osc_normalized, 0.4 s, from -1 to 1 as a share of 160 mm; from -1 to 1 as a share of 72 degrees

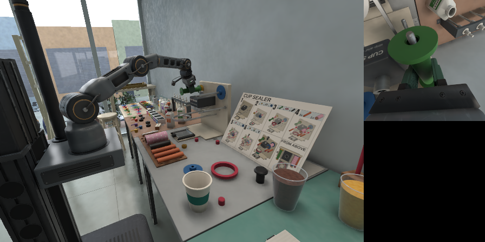R 702 274 276, 35 24 -91, 2 97 26, 31. Base. Camera 151 -766 452, 39 87 -32, 90 -43 -7

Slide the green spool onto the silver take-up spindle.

[0.041, 0.001, -0.002, 0.000, 0.000, 0.000, 0.55, 0.000, 0.000, 0.000]
